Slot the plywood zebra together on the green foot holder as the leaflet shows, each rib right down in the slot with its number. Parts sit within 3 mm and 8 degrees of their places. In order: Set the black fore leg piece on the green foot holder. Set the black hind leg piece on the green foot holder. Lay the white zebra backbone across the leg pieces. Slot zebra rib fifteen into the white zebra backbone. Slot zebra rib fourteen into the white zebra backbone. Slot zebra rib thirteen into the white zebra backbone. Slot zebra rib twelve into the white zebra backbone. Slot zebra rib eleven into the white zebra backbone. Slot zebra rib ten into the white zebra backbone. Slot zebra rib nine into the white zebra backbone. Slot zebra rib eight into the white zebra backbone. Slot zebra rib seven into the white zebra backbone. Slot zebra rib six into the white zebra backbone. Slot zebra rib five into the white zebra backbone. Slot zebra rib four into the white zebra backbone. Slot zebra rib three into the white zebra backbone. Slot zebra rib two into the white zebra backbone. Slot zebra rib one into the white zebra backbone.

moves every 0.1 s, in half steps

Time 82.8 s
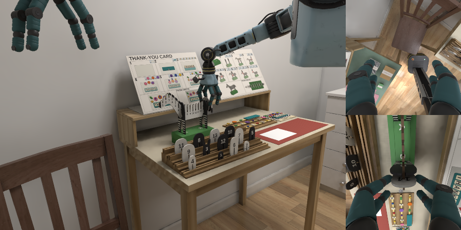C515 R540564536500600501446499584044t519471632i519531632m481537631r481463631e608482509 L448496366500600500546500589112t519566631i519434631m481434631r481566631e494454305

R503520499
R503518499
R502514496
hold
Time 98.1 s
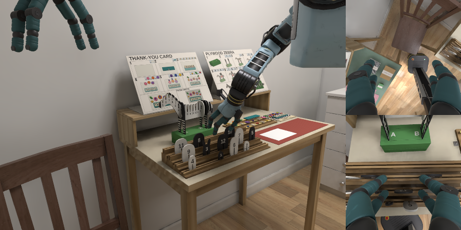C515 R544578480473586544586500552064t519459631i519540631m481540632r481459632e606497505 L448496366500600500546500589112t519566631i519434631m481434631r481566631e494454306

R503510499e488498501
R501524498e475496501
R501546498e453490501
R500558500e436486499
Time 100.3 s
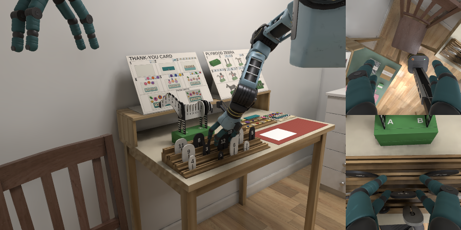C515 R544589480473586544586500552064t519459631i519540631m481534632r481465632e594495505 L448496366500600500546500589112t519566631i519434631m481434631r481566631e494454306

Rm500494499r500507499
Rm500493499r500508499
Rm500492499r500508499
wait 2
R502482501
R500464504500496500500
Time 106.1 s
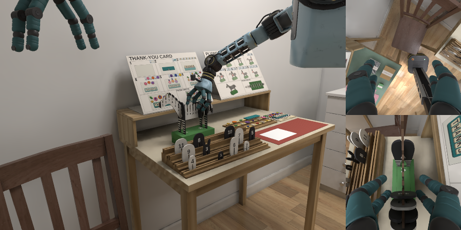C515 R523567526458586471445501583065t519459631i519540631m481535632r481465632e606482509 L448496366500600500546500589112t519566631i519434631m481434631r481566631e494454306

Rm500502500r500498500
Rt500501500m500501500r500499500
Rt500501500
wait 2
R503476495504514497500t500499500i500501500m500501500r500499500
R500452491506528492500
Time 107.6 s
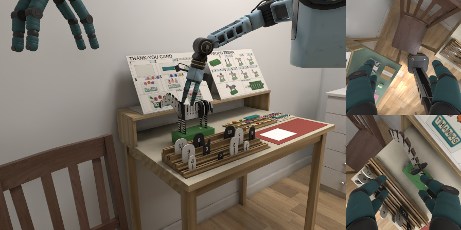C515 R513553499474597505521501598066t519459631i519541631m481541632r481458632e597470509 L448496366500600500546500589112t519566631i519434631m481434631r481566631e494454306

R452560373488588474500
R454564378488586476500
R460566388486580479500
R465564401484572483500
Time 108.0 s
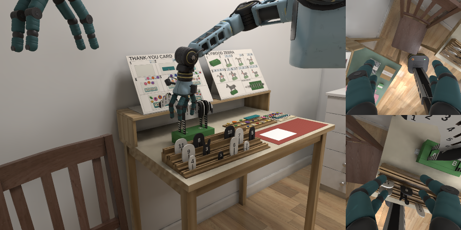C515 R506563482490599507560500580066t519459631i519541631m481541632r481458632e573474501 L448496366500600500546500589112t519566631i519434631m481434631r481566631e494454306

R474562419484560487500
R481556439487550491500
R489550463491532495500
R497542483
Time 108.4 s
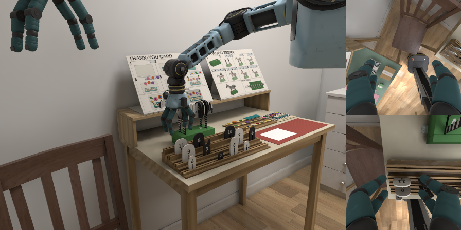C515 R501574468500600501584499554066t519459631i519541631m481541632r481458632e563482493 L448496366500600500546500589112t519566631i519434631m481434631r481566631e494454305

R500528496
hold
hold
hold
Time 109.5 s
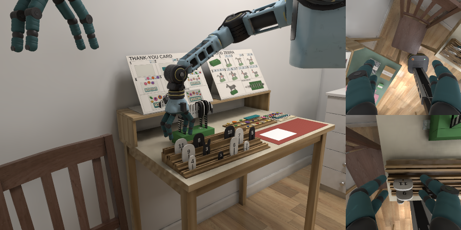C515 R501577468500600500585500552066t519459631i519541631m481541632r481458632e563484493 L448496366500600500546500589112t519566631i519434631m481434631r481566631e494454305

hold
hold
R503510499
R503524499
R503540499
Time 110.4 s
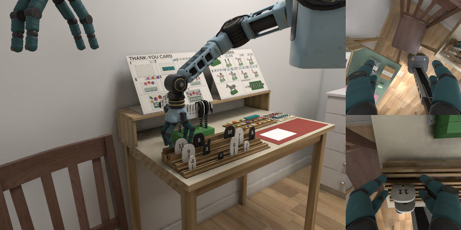C515 R501587467500600500586500552066t519459631i519541631m481541632r481458632e561488490 L448496366500600500546500589112t519566631i519434631m481434631r481566631e494454305

hold
hold
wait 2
Rm500492500r500508500
hold
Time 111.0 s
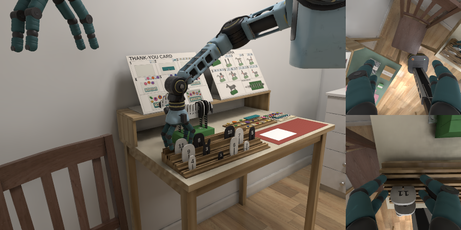C515 R501588467500600500585500552066t519459631i519541631m481540632r481460632e560489489 L448496366500600500546500589112t519566631i519434631m481434631r481566631e494454305

hold
Rm500496500r500504500
Rm500495499r500505499
Rm500494499r500506499
Rm500493499r500507499
Rm500492499r500508499
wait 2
R502480501
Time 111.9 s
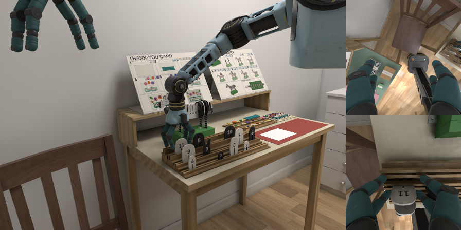C515 R501588467500600500585500552066t519459631i519541631m481535631r481465631e560489489 L448496366500600500546500589112t519566631i519434631m481434631r481566631e494454305

R504458502500498500500
R504432509500492500500
R509416522500480500500
R519408552500456500500
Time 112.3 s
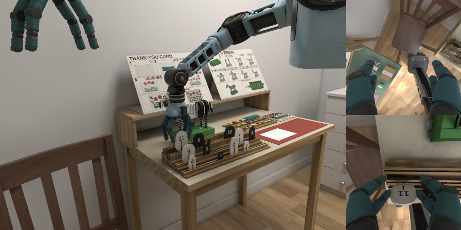C515 R501579469500600500583500555066t519459631i519541631m481535631r481465631e563484493 L448496366500600500546500589112t519566631i519434631m481434631r481566631e494454305

R527408579500432500500
R534410600500414500500
R539412609501408498500
R540414612501406498500
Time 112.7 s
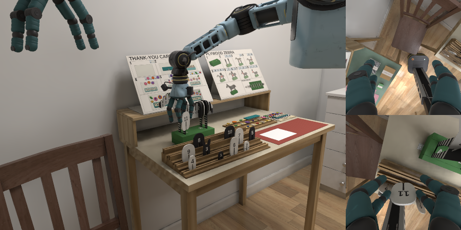C515 R506564483500600500553500585066t519459631i519541631m481535631r481465631e573476501 L448496366500600500546500589112t519566631i519434631m481434631r481566631e494454305

R539418614501406498500
R540422616501406498500
R541428619501406498500e557476520
R541436615501410498500e546478515
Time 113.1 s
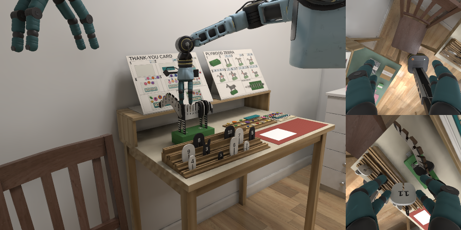C515 R512551502500600500502500600066t519459631i519541631m481535631r481465631e585471506 L448496366500600500546500589112t519566631i519434631m481434631r481566631e494454305

R539450609501418498500
R534474596501428498500
R526496581500440500500
R519518555500452500500
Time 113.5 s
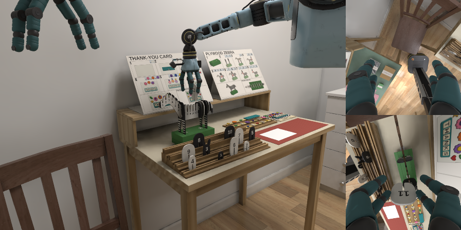C515 R518545519500600500460500592066t519459631i519541631m481535631r481465631e591470508 L448496366500600500546500589112t519566631i519434631m481434631r481566631e494454305

R513528531500464500500
R507524513503478499500
hold
R501502498502496501500
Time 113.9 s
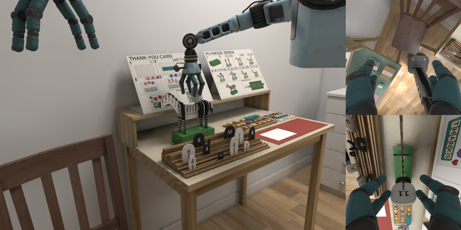C515 R519549523501600500446500584066t519459631i519541631m481535631r481465631e591472508 L448496366500600500546500589112t519566631i519434631m481434631r481566631e494454305

hold
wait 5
R502500496
hold
hold
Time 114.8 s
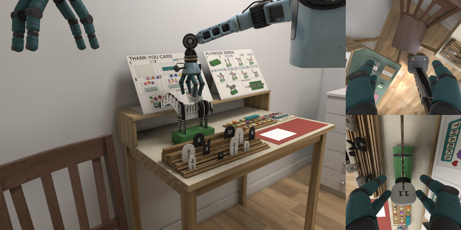C515 R519549523500600501445500584066t519459631i519541631m481535631r481465631e591472508 L448496366500600500546500589112t519566631i519434631m481434631r481566631e494454305

hold
R503502499
R503510499501500498500
R503524499
R504536497
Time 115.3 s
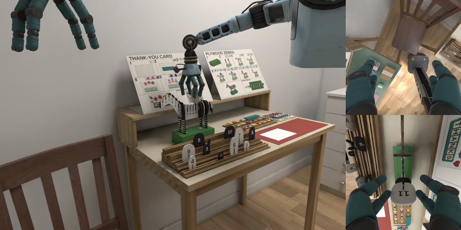C515 R519550523500600501445500584066t519459631i519541631m481535631r481465631e590472507 L448496366500600500546500589112t519566631i519434631m481434631r481566631e494454305

R504544497
R503546499
R503540499
R503532499
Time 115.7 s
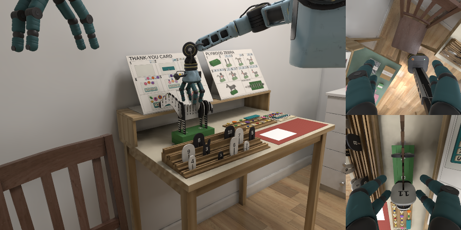C515 R519558523501600501445500584066t519459631i519541631m481535631r481465631e589475507 L448496366500600500546500589112t519566631i519434631m481434631r481566631e494454305

R503526499
R503524499
R501524498
R501524498
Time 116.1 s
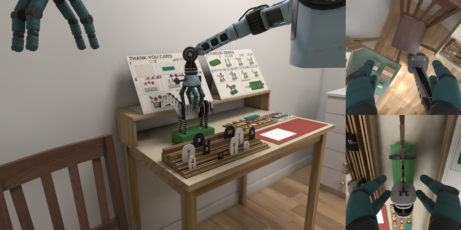C515 R519562523501600501445500584066t519459631i519541631m481535631r481465631e588477507 L448496366500600500546500589112t519566631i519434631m481434631r481566631e494454305

R501522498
R503522499
R503520499
R503514499
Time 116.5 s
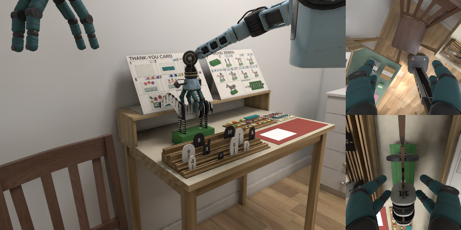C515 R519567523501600501445500584066t519459631i519541631m481535631r481465631e586479506 L448496366500600500546500589112t519566631i519434631m481434631r481566631e494454305

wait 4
Rm500499500r500501500
Rm500499500r500499500
Rt500498500i500502500m500502500r500498500
Rt500501500i500501500
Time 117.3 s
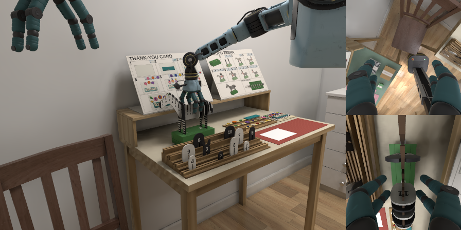C515 R519568523501600501445500584068t519458631i519542631m481536631r481463631e586479506 L448496366500600500546500589112t519566631i519434631m481434631r481566631e494454305

Rt500501500
Rt500501500
Rm500505500r500495500
hold
R504488497500510500500t500499500m500505500
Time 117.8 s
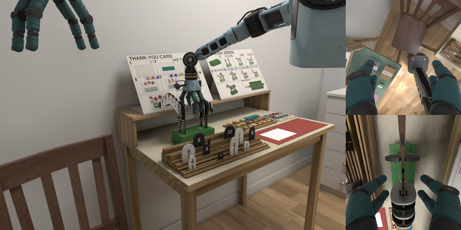C515 R519568523501600501445500584067t519459631i519542631m481540631r481459631e586479506 L448496366500600500546500589112t519566631i519434631m481434631r481566631e494454305

R504468497500524500500
R510442494500544500500
R520420488500560500500e532460512
R540420473500574500500e552460513
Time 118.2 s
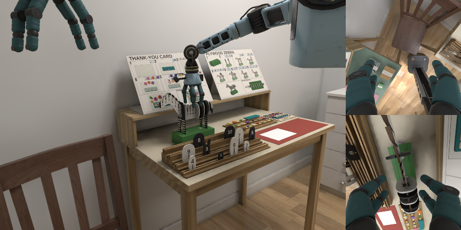C515 R521559522501600501468499595068t519458631i519542631m481542631r481459631e589476507 L448496366500600500546500589112t519566631i519434631m481434631r481566631e494454305

R564440458500582500500e574466513
R583476446498588499500
R593514440497590501500
R593544440497590501500
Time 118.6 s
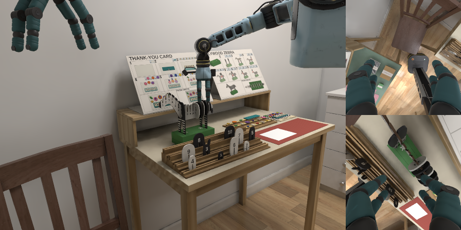C515 R533555513500600500517500599068t519458631i519542631m481542631r481458631e603472509 L448496366500600500546500589112t519566631i519434631m481434631r481566631e494454305

R590564442498590499500
R583572446498588499500
R577576449498586499500
R567572456499578502500
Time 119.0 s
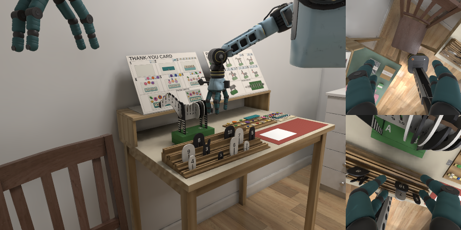C515 R546567505500600500562500579068t519458631i519542631m481542631r481458631e613476509 L448496366500600500546500589112t519566631i519434631m481434631r481566631e494454306

R557566464500568500500
R544556471500554500500
R531544480500542500500
R521530486500530500500
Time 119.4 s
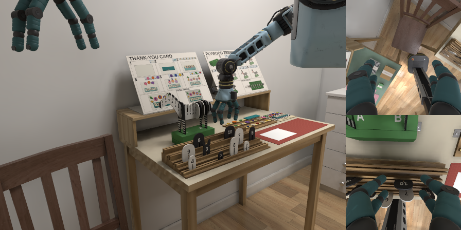C515 R553576500500600500583500556068t519458631i519542631m481542631r481458631e617478508 L448496366500600500546500589112t519566631i519434631m481434631r481566631e494454306

R511516492
hold
hold
hold
R503510499
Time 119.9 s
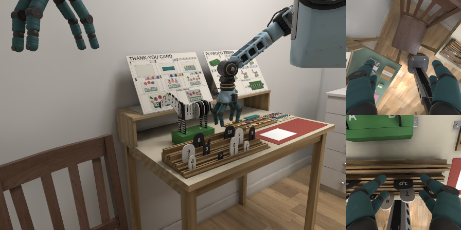C515 R554578500500600500586500551068t519458631i519542631m481542631r481458631e617479508 L448496366500600500546500589112t519566631i519434631m481434631r481566631e494454306

R503524499
R503540499
R500548500
R500546500
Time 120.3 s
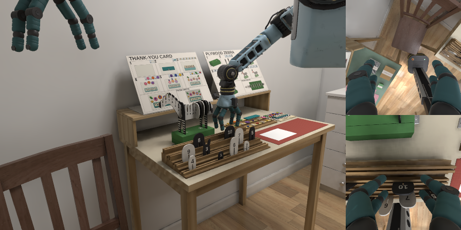C515 R554583500500600500586500552068t519458631i519542631m481542631r481458631e614480509 L448496366500600500546500589112t519566631i519434631m481434631r481566631e494454306

R501536498
hold
R504510497
R503502499
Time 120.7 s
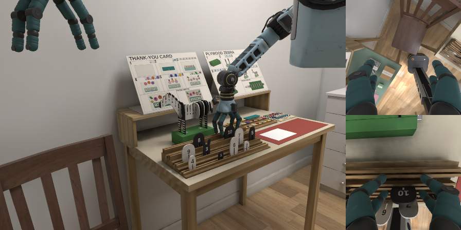C515 R554588500500600500586500552068t519458631i519542631m481542631r481458631e611482509 L448496366500600500546500589112t519566631i519434631m481434631r481566631e494454306

hold
hold
Rm500492500r500507500
Rr500508500
Rm500492500r500508500
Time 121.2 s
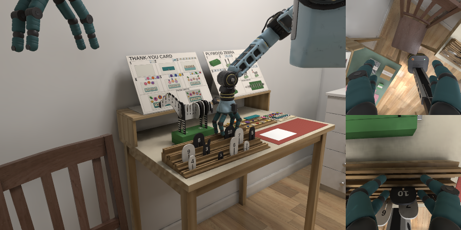C515 R554588500500600500586500552068t519458631i519542631m481537631r481463631e611482509 L448496366500600500546500589112t519566631i519434631m481434631r481566631e494454306

hold
Rm500493499r500506499
Rm500492499r500507499
Rr500508499
Rm500492499
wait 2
R501480498
R501460498500498500500
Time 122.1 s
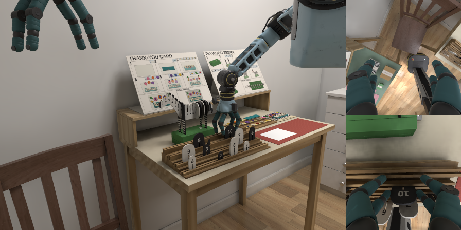C515 R554587500500600500586500552068t519458631i519542631m481535631r481465631e611482509 L448496366500600500546500589112t519566631i519434631m481434631r481566631e494454306

R497430501499490502500
R491414504500478500500
R475404514500454500500
R457406523500430500500
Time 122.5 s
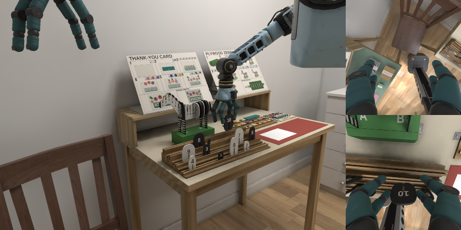C515 R552573501500600500577500564068t519458631i519542631m481535631r481465631e617479508 L448496366500600500546500589112t519566631i519434631m481434631r481566631e494454306

R439410532498414499500
R427414537498406499500
R421420541500406500500e443476507
R421424541500406500500
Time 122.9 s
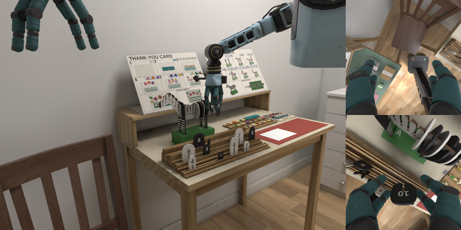C515 R542561507500600499540501591068t519458631i519542631m481535631r481465631e612476509 L448496366500600500546500589112t519566631i519434631m481434631r481566631e494454306

R418426542502406501500
R418430542500406500500
R415434544500406500500
R417446545500408500500
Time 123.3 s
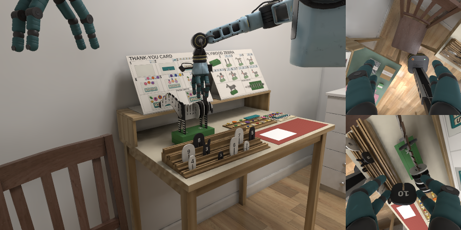C515 R526548515501600499482501598068t519458631i519542631m481535631r481465631e601472509 L448496366500600500546500589112t519566631i519434631m481434631r481566631e494454305

R424468540502418501500
R437492531501430503500
R461516519501454503500
R482528509
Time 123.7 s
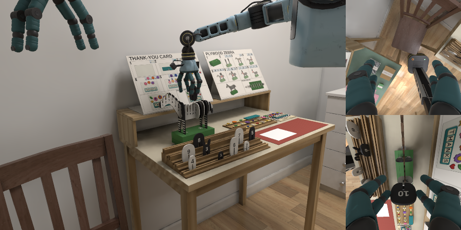C515 R516547520501600499447501585068t519458631i519542631m481535631r481465631e590472507 L448496366500600500546500589112t519566631i519434631m481434631r481566631e494454305

R498524504502492501500
hold
R503504499
hold
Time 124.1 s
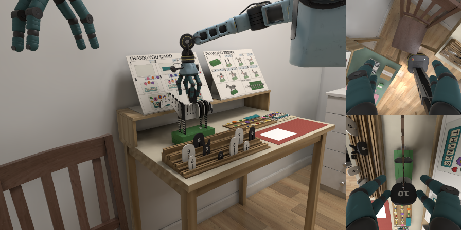C515 R516549521501600500445501584068t519458631i519542631m481535631r481465631e588474507 L448496366500600500546500589112t519566631i519434631m481434631r481566631e494454305

hold
hold
R503504499
R503510499
R503524499
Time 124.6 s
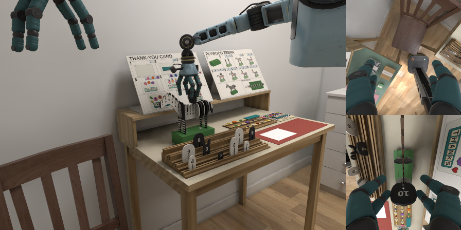C515 R516550521501600500446501584068t519458631i519542631m481535631r481465631e588474507 L448496366500600500546500589112t519566631i519434631m481434631r481566631e494454305

R503536499
R503546499
R501546498e480516495
R501540498e483510494
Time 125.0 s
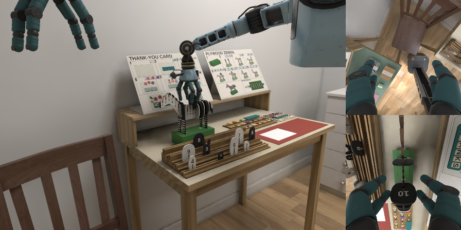C515 R516557521501600500446501584068t519458631i519542631m481535631r481465631e587477506 L448496366500600500546500589112t519566631i519434631m481434631r481566631e494454305

R501532498
R503526499
R503524499
R503524499
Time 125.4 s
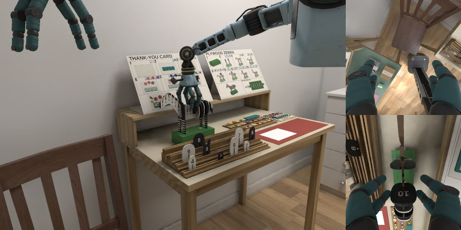C515 R516562521501600500446501584068t519458631i519542631m481535631r481465631e585478506 L448496366500600500546500589112t519566631i519434631m481434631r481566631e494454305

R503522499
R503522499
R503522499
R503520499
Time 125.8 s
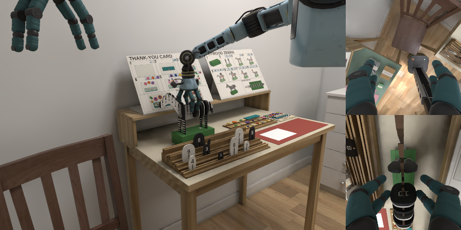C515 R516566521501600500446501584068t519458631i519542631m481535631r481465631e584480505 L448496366500600500546500589112t519566631i519434631m481434631r481566631e494454305

R501514498
R503508499
hold
hold
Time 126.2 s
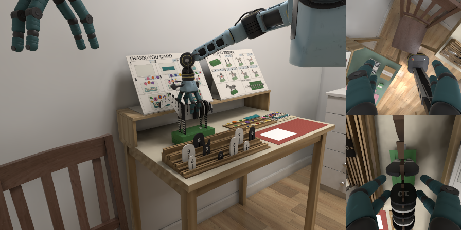C515 R516568521501600500446501584068t519458631i519542631m481535631r481465631e583481505 L448496366500600500546500589112t519566631i519434631m481434631r481566631e494454305

hold
Rm500498500r500502500
Rm500499500r500501500
Rt500499500i500501500m500501500r500499500
Rm500502500r500499500
Rt500501500m500501500r500499500
Rt500501500
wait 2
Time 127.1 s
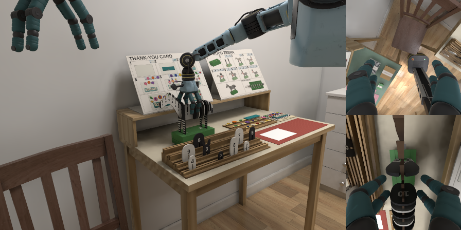C515 R516568521501600500446501584068t519458631i519543631m481537631r481463631e583481505 L448496366500600500546500589112t519566631i519434631m481434631r481566631e494454305

R501478498t500501500i500499500m500499500r500501500
R502456496500502500500
R502426496500508500500
R501408489500518500500i500499500m500504500r500496500
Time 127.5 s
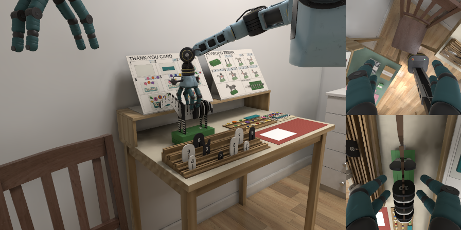C515 R516561520501600500448500585067t519459631i519542631m481537631r481463631e585478506 L448496366500600500546500589112t519566631i519434631m481434631r481566631e494454305

R501408458500538500500
R499424419500560500500m500504500
R497462382501576498500
R496500361499584497500e481490493
